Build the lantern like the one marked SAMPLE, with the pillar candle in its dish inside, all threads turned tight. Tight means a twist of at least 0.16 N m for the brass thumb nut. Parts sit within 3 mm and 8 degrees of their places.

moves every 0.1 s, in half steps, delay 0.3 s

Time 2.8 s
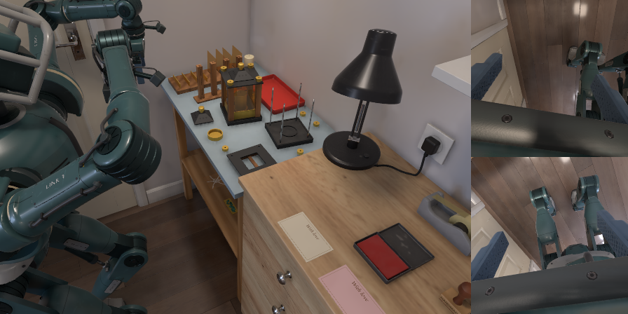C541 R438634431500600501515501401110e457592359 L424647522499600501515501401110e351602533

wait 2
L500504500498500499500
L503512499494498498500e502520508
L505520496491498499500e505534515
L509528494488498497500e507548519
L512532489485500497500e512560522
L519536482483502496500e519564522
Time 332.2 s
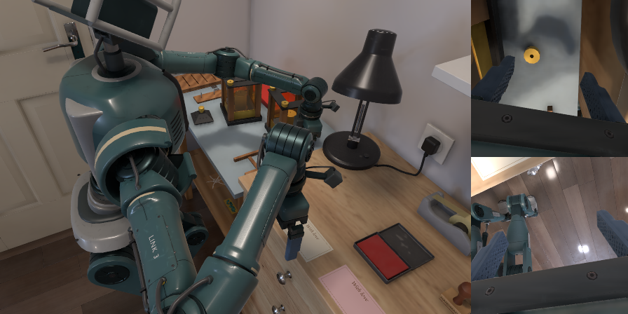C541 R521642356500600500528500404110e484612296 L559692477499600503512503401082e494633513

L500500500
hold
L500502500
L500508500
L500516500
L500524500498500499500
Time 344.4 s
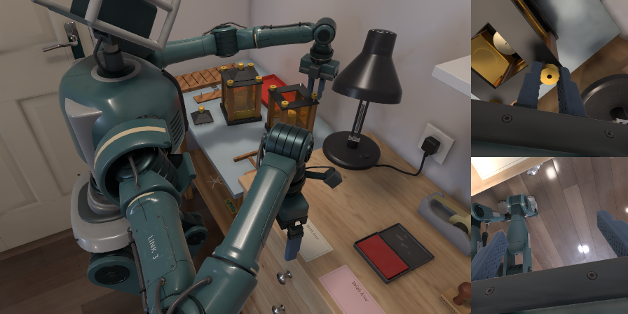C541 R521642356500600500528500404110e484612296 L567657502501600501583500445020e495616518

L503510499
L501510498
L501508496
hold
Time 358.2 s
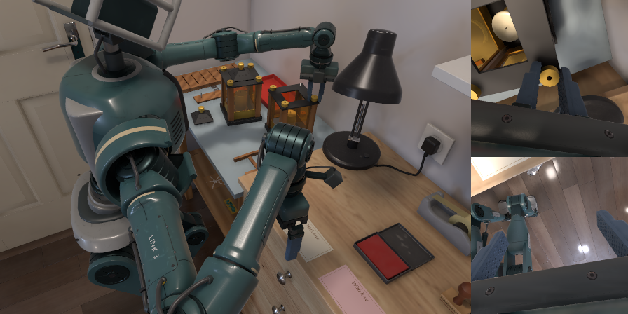C541 R521642356500600500528500404110e484612296 L567659501500600502591500458022e495619517

L500500500500626500500
L499500502501626498500e498490506
L499498502501626498500
L499498502500626500500
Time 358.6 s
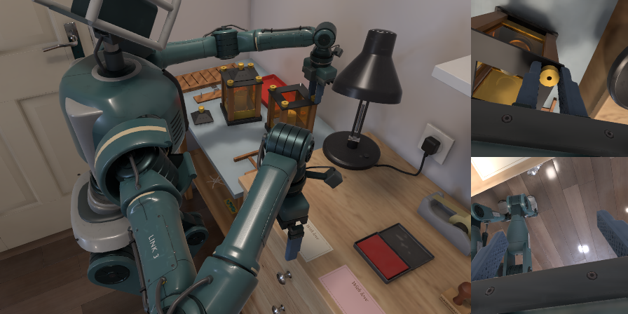C541 R521642356500600500528500404110e484612296 L567659501500600502524502403022e495618517

L499498502500626500500
L499498502501624498500
L499498502501624498500e497490505
L501498503501624498500
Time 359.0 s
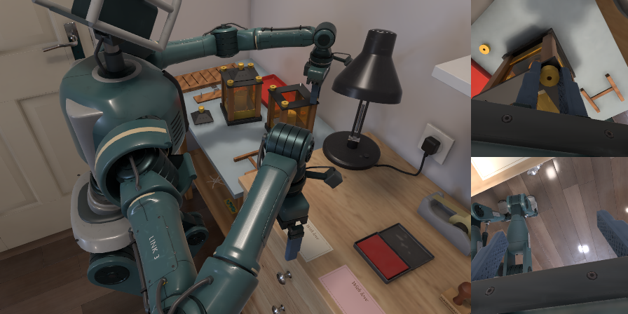C541 R521642356500600500528500404110e484612296 L567659501500600502438501421022e495617518

L501498503501626498500
L501498503501626498500
L501498503501626498500
L501498503501624498500e501490503
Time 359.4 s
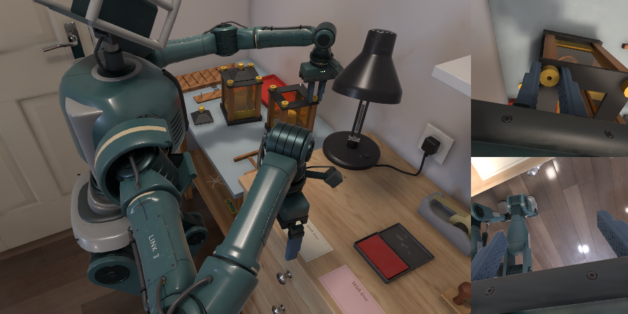C541 R521642356500600500528500404110e484612296 L567659501500600502400500499022e495615518

L502498504501626498500
L503498502501626498500
L503498502501618498500
L502498501499574497500
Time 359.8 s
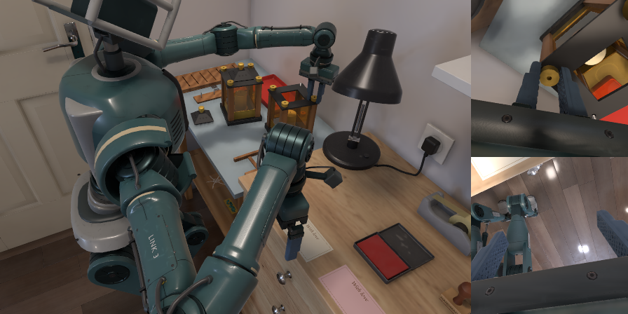C541 R521642356500600500528500404110e484612296 L567660501500600502437498578022e495614518

L502498501498530499500
hold
hold
L502498501501448498514
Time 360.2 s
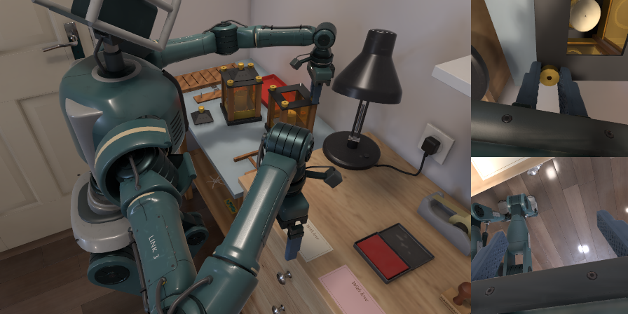C541 R521642356500600500528500404110e484612296 L567660501500600502499498600022e494615518

L502498501501398498508e498498503
L502498501500374500500
L501500498500374500500
L499502497500376500500
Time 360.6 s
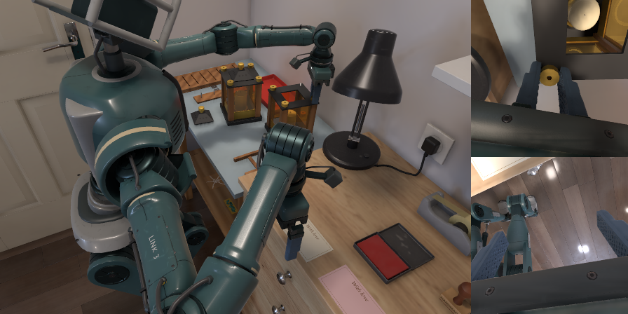C541 R521642356500600500528500404110e484612296 L567659502500600502477498597027e494615518

L498500499500376500500e502498501
L499498502499374502500
L500498500500374500500
L500502500500374500500
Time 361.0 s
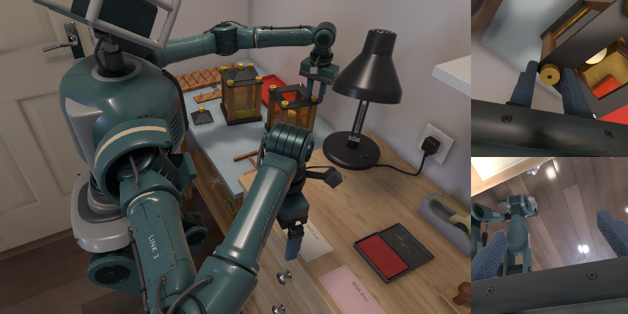C541 R521642356500600500528500404110e484612296 L567659501500600502410499543030e494615518

L500500500500376500500
L500500500499374502500
L500500500499374502500e501498498
L500502500500374500500
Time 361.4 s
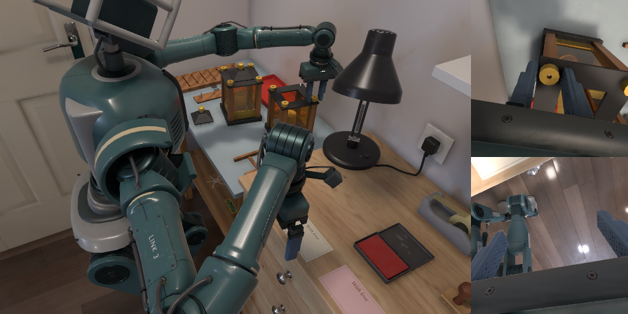C541 R521642356500600500528500404110e484612296 L567659502500600503410502456030e495616518

L500500500500376500500
L500500500500374500500
L500500500500374500500
L500500500500374500500
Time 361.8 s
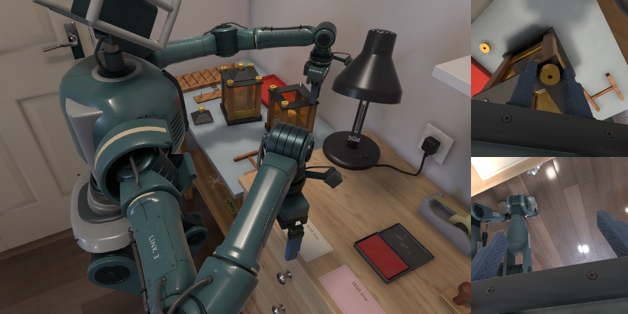C541 R521642356500600500528500404110e484612296 L567659501500600502479502402030e495617518

L500500500500374500500e500500500
L500500500500376500500
L500500500500376500500
L500500500497376501500
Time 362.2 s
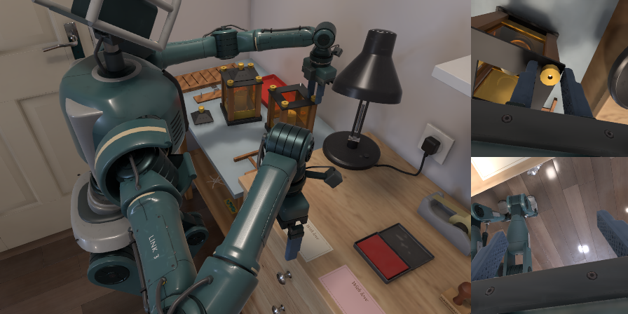C541 R521642356500600500528500404110e484612296 L567659501500600502564502423030e495618517

L500500500499374502500
L500500500500374500500
L500500500500392500483e500504500
L499500502500474500500
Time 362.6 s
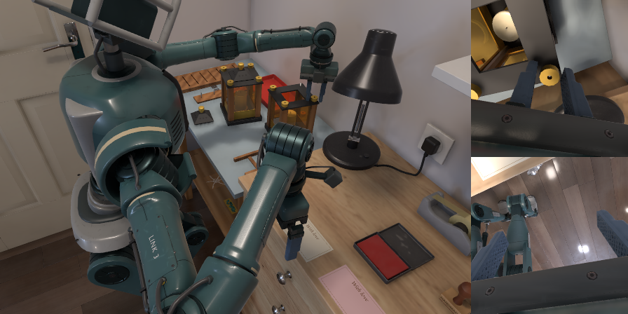C541 R521642356500600500528500404110e484612296 L567659502500600502600500501030e495620517

L500500500500566500488
L500500500501614498500
L500500500501624498500e499492504
L500500500500626500496
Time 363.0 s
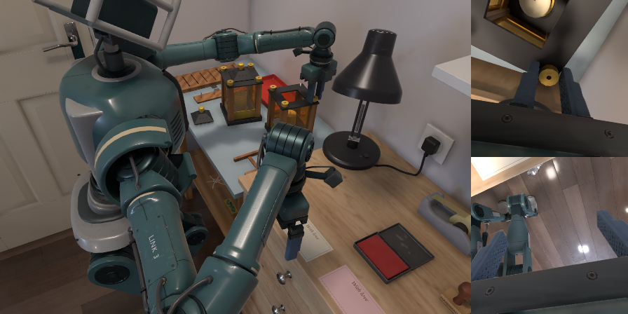C541 R521642356500600500528500404110e484612296 L567659501500600502590499544021e495620517

L500500500500626500500
L498500499500624500500e501490503
L498500499500626500500
L498500499500626500500
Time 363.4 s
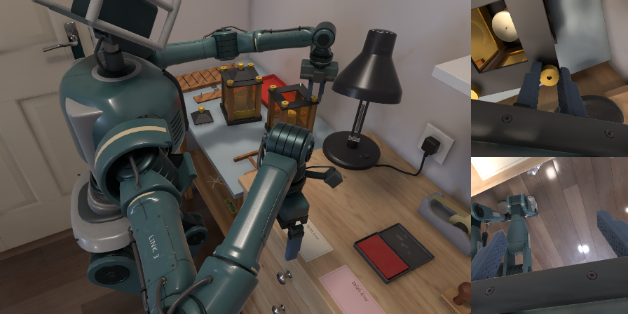C541 R521642356500600500528500404110e484612296 L567659501500600502591501458021e495619517

L498500499500626500500
L497500501500626500500
L497500501500626500500e498492503
L497500501501626498500
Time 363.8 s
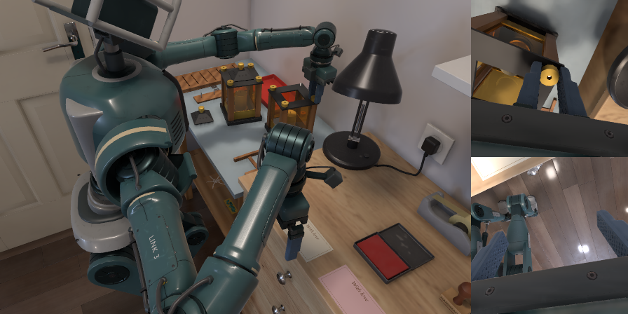C541 R521642356500600500528500404110e484612296 L567659501501600502523502403021e495618517

L499500502501626498500
L499500502502624501500
L499500502502624501500e501490498
L499500502501626498500
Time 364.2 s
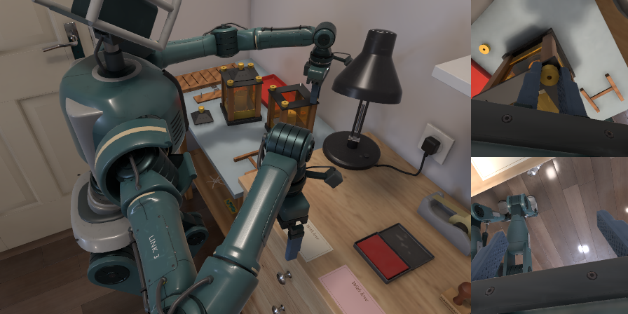C541 R521642356500600500528500404110e484612296 L567659501501600502438502422021e495617518

L499500502501626498500
L501500503501624498500
L501500503500626500500
L501498503500624500500e499490502
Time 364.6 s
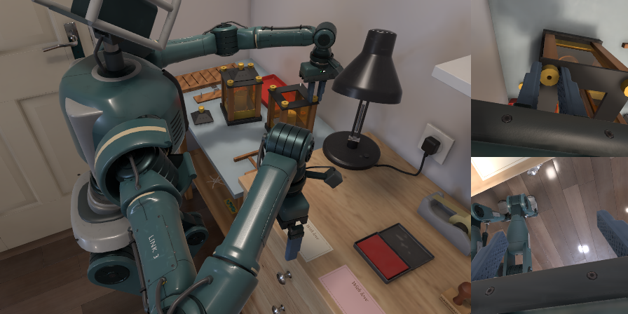C541 R521642356500600500528500404110e484612296 L567659501500600502400500499021e495615518

L501498503501626498500
L502498501501626498500
L502498501501618498500
L502498501501574498500
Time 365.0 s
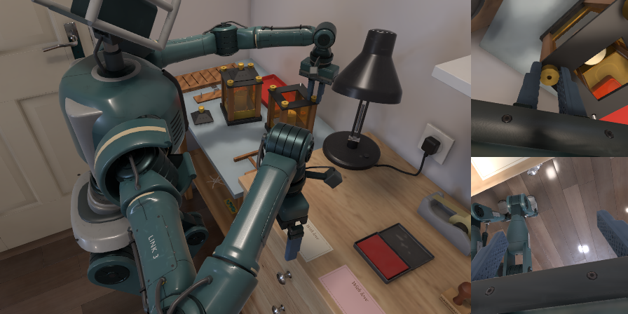C541 R521642356500600500528500404110e484612296 L567659501500600502437498578021e495614518

L502498501500530500500
hold
hold
L502498501499448497515
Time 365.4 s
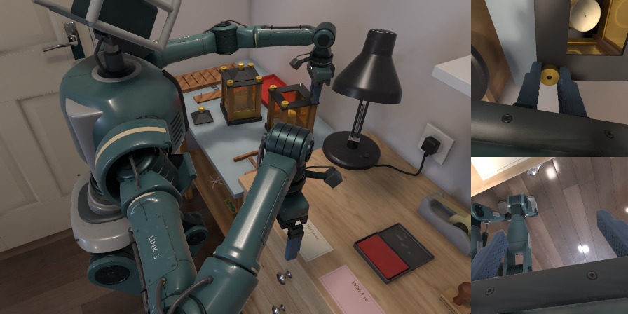C541 R521642356500600500528500404110e485612296 L567659501500600502499498600021e495615518

L500498500499398497509e498498506
L500500500500376500500
L499500497499376502500
L499502497499376502500
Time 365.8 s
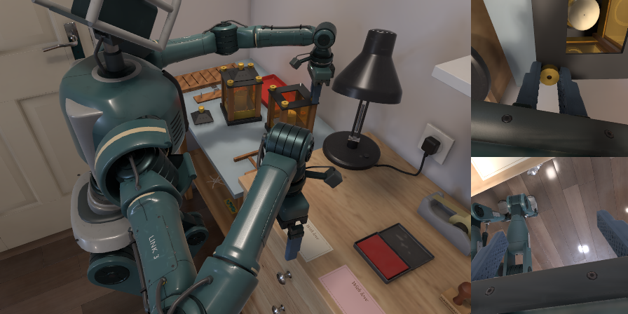C541 R521642356500600500528500404110e484612296 L567659502500600502488498599026e494615518

L500500500500374500500e499500502
L500500500500374500500
L500500500500376500500
L500500500499376502500
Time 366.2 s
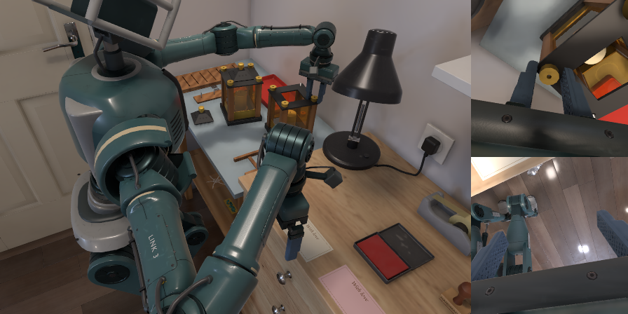C541 R521642356500600500528500404110e484612296 L567659501500600502410499543030e494615518

L500500500499376502500
L500500500500374500500e500502500
L500500500500374500500
L499500502500374500500
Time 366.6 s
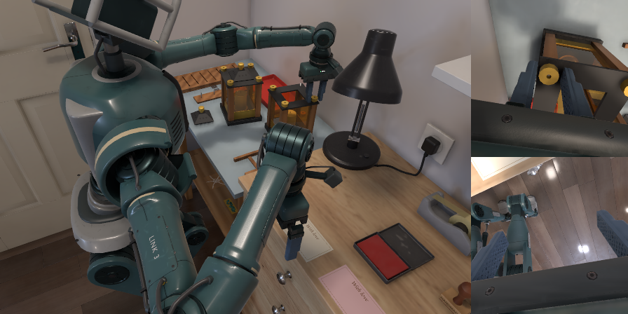C541 R521642356500600500528500404110e485612296 L567659501500600502410501456030e495616518

L500502500499376502500
L500500500499376502500e498502499
L500500500500374500500
L500498500500374500500
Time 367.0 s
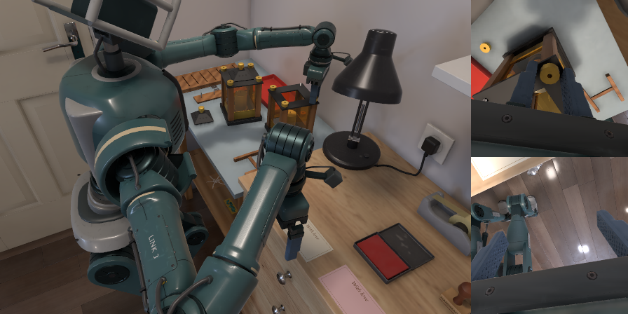C541 R521642356500600500528500404110e484612296 L567659501500600502479502402030e495618518

L500500500500374500500
L500500500500374500500e500502500
L500502500500376500500
L500500500500376500500
